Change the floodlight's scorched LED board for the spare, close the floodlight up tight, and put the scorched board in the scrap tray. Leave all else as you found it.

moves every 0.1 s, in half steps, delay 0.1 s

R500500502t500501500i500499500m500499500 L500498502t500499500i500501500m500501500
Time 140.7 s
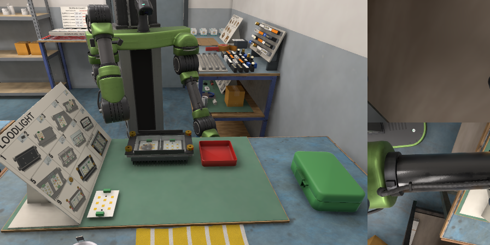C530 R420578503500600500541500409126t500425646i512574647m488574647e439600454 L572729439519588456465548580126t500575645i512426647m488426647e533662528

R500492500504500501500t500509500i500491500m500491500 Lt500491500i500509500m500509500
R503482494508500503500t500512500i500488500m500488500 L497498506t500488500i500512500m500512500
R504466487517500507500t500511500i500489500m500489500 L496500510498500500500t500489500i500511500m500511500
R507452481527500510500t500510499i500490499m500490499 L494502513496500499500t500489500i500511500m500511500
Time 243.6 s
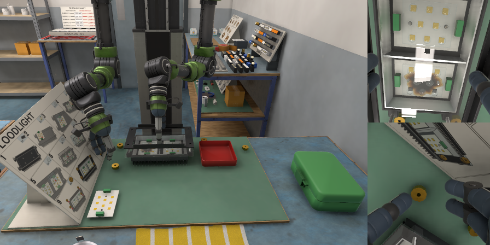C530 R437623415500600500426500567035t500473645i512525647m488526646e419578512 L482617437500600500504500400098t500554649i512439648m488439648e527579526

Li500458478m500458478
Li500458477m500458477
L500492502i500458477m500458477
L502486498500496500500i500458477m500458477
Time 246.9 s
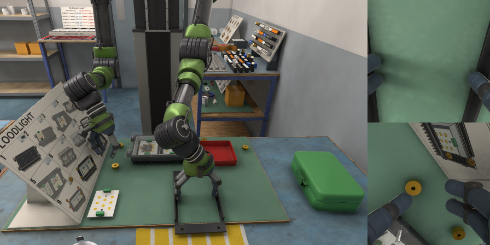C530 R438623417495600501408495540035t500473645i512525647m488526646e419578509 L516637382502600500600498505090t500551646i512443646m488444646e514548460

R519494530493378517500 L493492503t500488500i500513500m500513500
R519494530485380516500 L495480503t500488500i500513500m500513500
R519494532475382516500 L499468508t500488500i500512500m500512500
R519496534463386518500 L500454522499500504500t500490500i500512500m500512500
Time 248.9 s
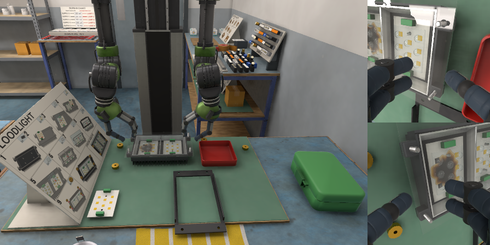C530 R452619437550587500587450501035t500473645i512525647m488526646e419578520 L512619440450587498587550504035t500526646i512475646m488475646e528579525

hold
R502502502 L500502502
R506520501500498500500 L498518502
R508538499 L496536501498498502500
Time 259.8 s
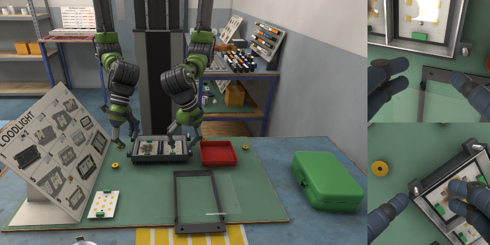C530 R453617430507599514539484591042t500470645i512529647m488529646e421563517 L500618423479598498598521505043t500531646i512471646m488471646e521561505

R442514594481440503500 L417516573503500484500
R453512577486450502500 L433514560502500488500
R467508553490466500500 L455508541501500492500
L476504522501500496500
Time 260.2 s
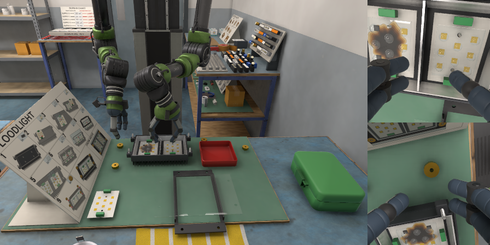C530 R442620447500600504502496600042t500470645i512529647m488529646e411561542 L485621436489599499599511505043t500531646i512471646m488471646e518561510

hold
hold
hold
hold
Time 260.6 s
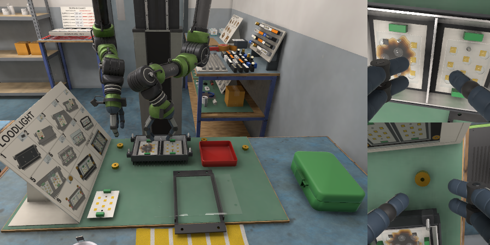C530 R440621450500600502495498600042t500470645i512529647m488529646e409560548 L482622439491600499599509505043t500531646i512471646m488471646e517561510

hold
R502500502 L502500502
hold
L502500500
hold
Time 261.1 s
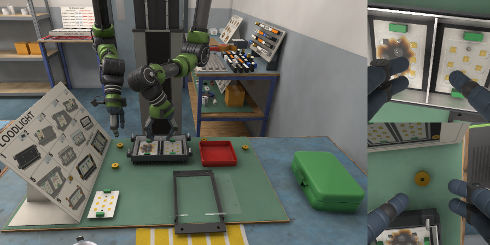C530 R440621450500600502495498600042t500470645i512529647m488529646e409560548 L482622439491600499599509505043t500531646i512471646m488471646e517561510

hold
Rt500491500i500509500m500509500 L500514500t500491500i500508500m500508500
Rt500483500i500517500m500517500 L500526498500502500500t500488500i500512500m500511500
Rt500476500i500524500m500524500 L500530498t500488500i500512500m500511500
Rt500480500i500521500m500521500 L500522498t500489500i500512500m500512500
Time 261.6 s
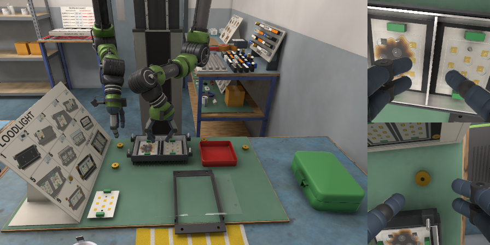C530 R440621450500600502495498600056t500462645i512536647m488536647e409560548 L482624438491600500599509505031t500524646i512476647m488476646e517561510

Rt500487500 L502514500t500496499i500502500m500502500
L502508500t500497500i500502500m500502500
L502506502t500497499i500502499m500501499
L500506502t500493497i500506498m500506498
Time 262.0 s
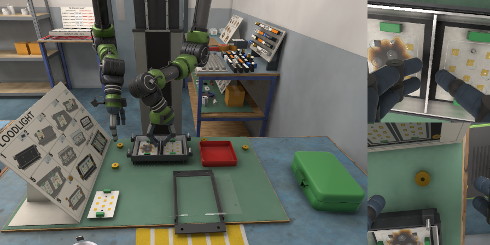C530 R440621450500600502495498600096t500443646i512556647m488556647e409560548 L482628438491600500599509504014t500516645i512484647m488484646e516561509

L500506502t500499500i500501500m500501500
L500506500t500497499i500503499m500503499
Lt500502502i500500501m500500501
L502504502t500499500i500501500m500501500
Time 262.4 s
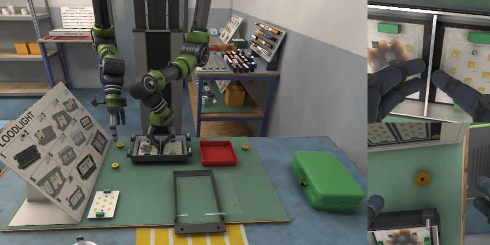C530 R440621450500600502495498600097t500442646i512556647m488557647e409560548 L482629438491600500600509504008t500512644i512488646m488487646e516561509

R502498502 L502506502t500495498i500504499m500504499
L502506502t500499500i500500501m500500501
Lt500496499i500503499m500503499
Lt500504502i500498501m500499501
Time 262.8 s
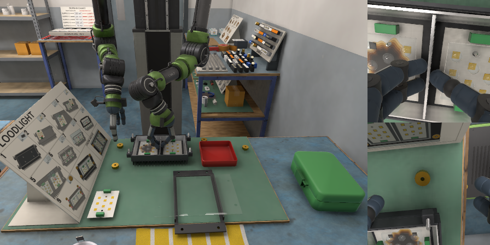C530 R440621450500600502495498600097t500442646i512556647m488557647e409560548 L482630438491600500599509504003t500509644i512490646m488489645e516561509

L500500502
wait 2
Lt500497500i500504500m500503500
Lt500496500m500504500
Lt500496500i500505500m500504500
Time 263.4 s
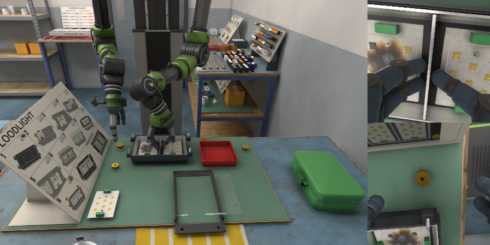C530 R440621450500600502495498600097t500442646i512556647m488557647e409560548 L482630438491600500599509504006t500512645i512489646m488489646e516561509

Lt500496500i500505500m500504500
Lt500498499i500502499m500501499
Lt500492496i500506497m500506497
Lt500487493i500510495m500510495
Lt500485492i500512494m500511495
Lm500511495
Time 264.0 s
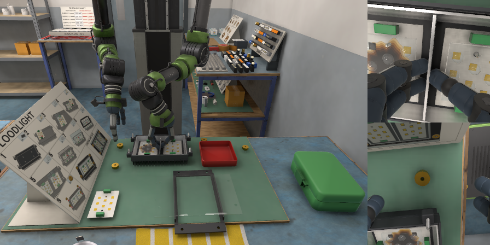C530 R440621450500600502495498600097t500442646i512556647m488557647e409560548 L482630438491600500599509504000t500508645i512492646m488492646e516561509

hold
hold
L500484502500500502500
L502468502
L502448502498502502500
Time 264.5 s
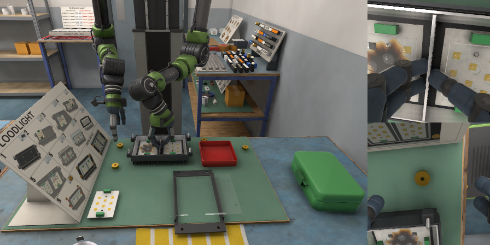C530 R440621450500600502495498600097t500442646i512556647m488557647e409560548 L482630438491600500599509504000t500507644i512493646m488492646e516561509

R504498501 L504438501496502501500
R519492493 L520436503493504503500
R539486484 L542440505493504503500
R563480472 L574454506498502502500
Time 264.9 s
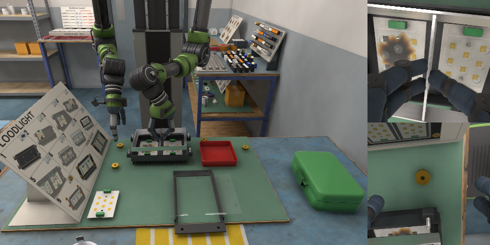C530 R441620450500600502495498600097t500442646i512556647m488557647e409560547 L483620438489599498599511503000t500507644i512493646m488492646e518562512

R583480463498500500500 L598470508502498498500
R594488459 L614484509505496497500
R596498457 L620492510505496497500
R587508462 L622496510
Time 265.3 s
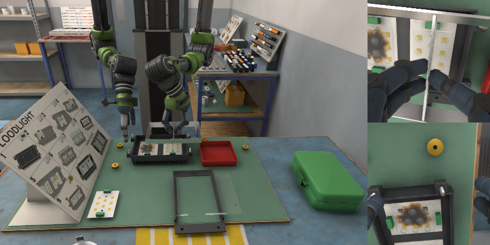C530 R454618444500600501495499600097t500442646i512556647m488557647e411563536 L498614439489599498599511503000t500507644i512493646m488492646e523563517

R576516468500502500500 L620498510502498498500
R557516477 L618502509502498498500
R541514483 L616506509
R522508491498500500500 L606516509
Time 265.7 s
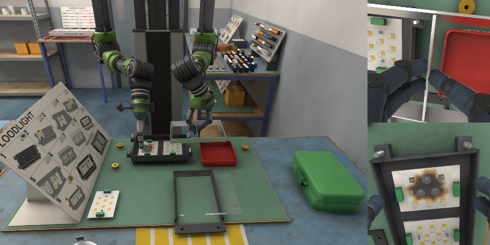C530 R468620437500600501496499600097t500442646i512556647m488557647e417564525 L520613440489599500599511504000t500507644i512493646m488492646e527564523

L592522509
R502500500 L568526507
L548522504t500487494
L526516502
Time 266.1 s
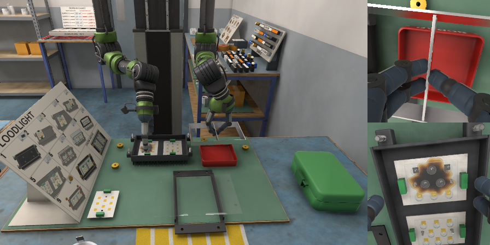C530 R471621436500600500496500600097t500442646i512556647m488557647e419564523 L537617441489599500599511505000t500507644i512493646m488492646e528564527

hold
hold
hold
hold
hold
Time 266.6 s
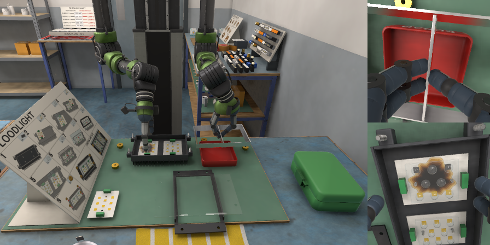C530 R471621436500600500496500600097t500442646i512556647m488557647e419564523 L540619441490600500599510505000t500507644i512493646m488492646e529564527

hold
R498500502 L500498502
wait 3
Rt500508500i500504500m500504500
hold
Rt500508500
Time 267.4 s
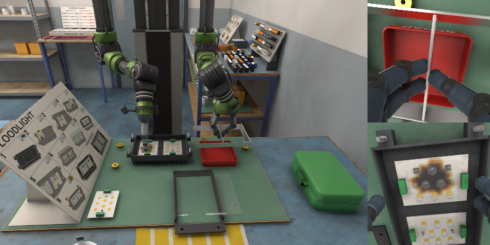C530 R471621436500600500496500600095t500446646i512558647m488558647e418564523 L540619441490600500599510505000t500507644i512493646m488492646e528564527

hold
hold
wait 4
R501516504
R501532504502498500500
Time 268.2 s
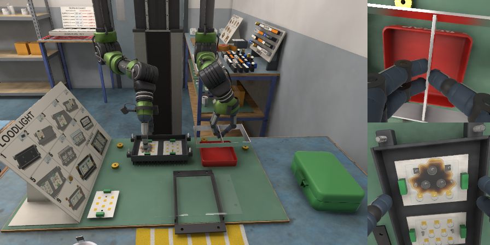C530 R471621436500600500496500600092t500451646i512560647m488560647e418564523 L540619441490600500599510505000t500507644i512493646m488492646e528564527

R501540504
R500538502
R500534502
R500530502
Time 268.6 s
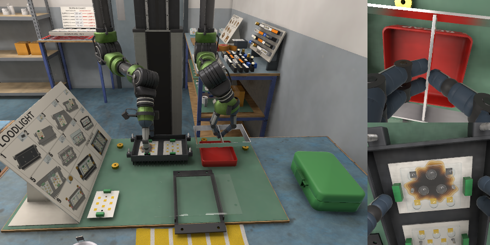C530 R471627436500600501495499600092t500451646i512560647m488560647e419564522 L540619441490600500599510505000t500507644i512493646m488492646e528564527

R500518502
hold
Rt500501500i500499499
hold
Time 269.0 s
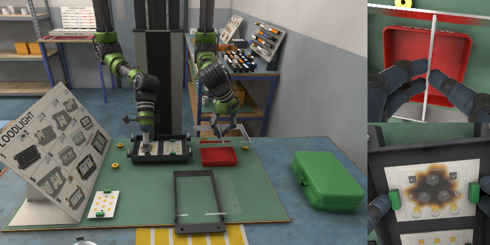C530 R471631436500600501495499600093t500451646i512561647m488561647e419564522 L540619442490600500599510505000t500507644i512493646m488492646e528564527

Rm500499500
Rt500505500i500495500m500495500
Rt500508500i500493501m500494501
Rt500511499i500490501m500492500
R498502502t500513499i500488501m500490501
Rt500515499m500489501
Ri500488502m500488502
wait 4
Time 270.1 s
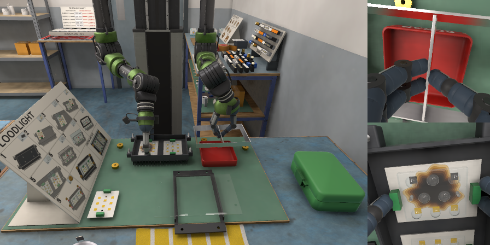C530 R471631436500600501495499600091t500453645i512561646m488561646e419564522 L540619441490600500599510505000t500507644i512493646m488492646e529564527

R500494502
R500486502
R500478502 Lt500488494i500513494m500512495
R500470502
R500464502
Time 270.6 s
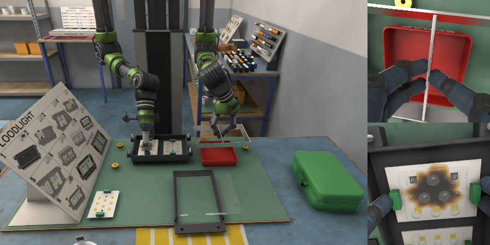C530 R471629436500600501495499600091t500453645i512561646m488561646e419564522 L540619441490600500599510505000t500507644i512493646m488492646e529564527

R498456498
R495450479
R493450456
R489460421
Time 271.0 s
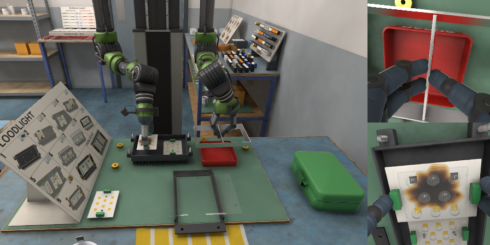C530 R471621434500600501495499600091t500453645i512561646m488561646e419564522 L540619442490600500599510505000t500507644i512493646m488493646e528564527

R485476394
R482490375
R483504371
R483528382
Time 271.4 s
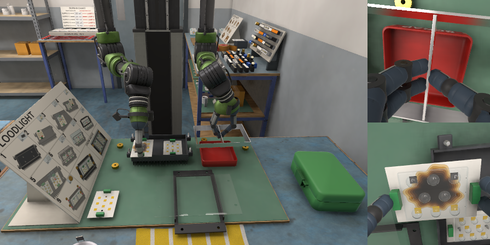C530 R468618415500600502495498600091t500453645i512561646m488561646e425563510 L540619441490600500599510505000t500507644i512493646m488493646e529564527

R484554398
R488574427
R491582454
R495574479
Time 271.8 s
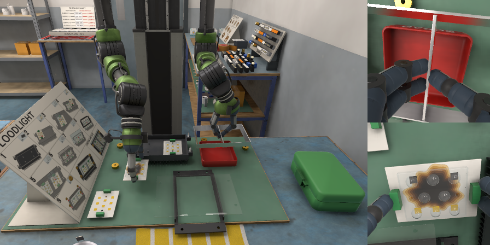C530 R466627398499600502495498600091t500453645i512561646m488561646e431558494 L540619441490600500599510505000t500507644i512493646m488493646e529564527

R497558493
R500534502
hold
hold
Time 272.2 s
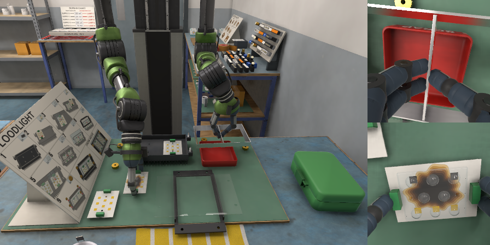C530 R466637396500600502495498600091t500453645i512561646m488561646e432556490 L540619441490600500599510505000t500507644i512493646m488493646e529564527

hold
hold
Rt500490500i500504500m500504500
Rt500485499
Rt500483498i500504500m500504500
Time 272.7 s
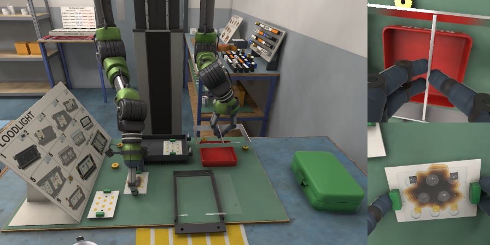C530 R466637396500600501495499600095t500450645i512562646m488562646e432556490 L540619441490600500599510505000t500507644i512493646m488493646e529564527

Rt500492499i500504500m500504500
Rt500503500i500502500m500502500
Rt500508501
Rt500507501
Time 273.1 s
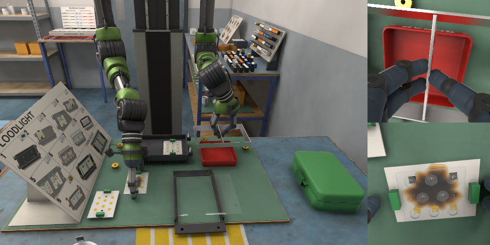C530 R466637396500600501495499600109t500440644i512566646m488566646e432556490 L540619441490600500599510505000t500507644i512493646m488493646e529564527

Rt500504501
Rt500502501
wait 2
R498488502
R496476497
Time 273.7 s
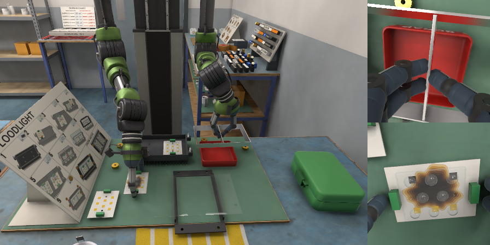C530 R466637396500600501495499600103t500446646i512566646m488566646e432556490 L540619441490600500599510505000t500507644i512493646m488493646e529564527

R485464483
R469460466
R447464441
R430470421
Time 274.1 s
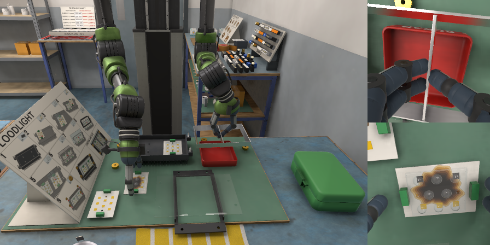C530 R464632394500600501495499600103t500446646i512566646m488566646e432556489 L540619441490600500599510505000t500507644i512493646m488493646e529564527

R423476414
R427480417
R440484433
R455486452
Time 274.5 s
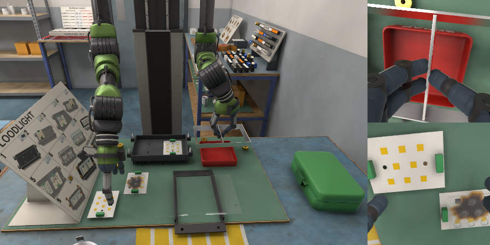C530 R451628379500600502495498600103t500446646i512566646m488566646e430551478 L540619441490600500599510505000t500507644i512493646m488493646e529564527

R474492475498502500500
hold
hold
R500498502500500500500
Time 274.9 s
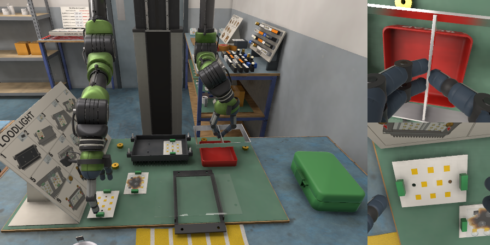C530 R445627373500600501495499600103t500446646i512566646m488566646e428548472 L540619441490600500599510505000t500507644i512493646m488493646e529564527

hold
hold
R502516500500498500500
R504536501
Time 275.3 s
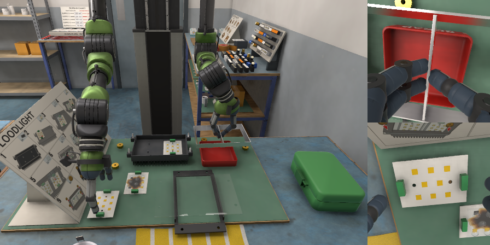C530 R445627373500600501495499600103t500446646i512566646m488566646e428548472 L540619441490600500599510505000t500507644i512493646m488493646e529564527

R504546501
R502544502
R500526502
hold
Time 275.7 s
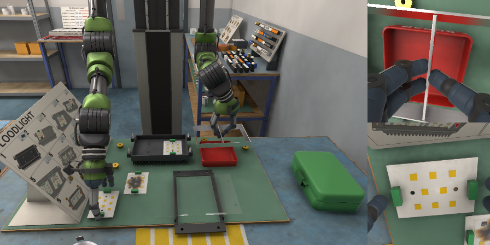C530 R446634372500600501495499600103t500446646i512566646m488566646e429545468 L540619441490600500599510505000t500507644i512493646m488493646e529564527

R500500502
hold
Lt500488495
hold
hold
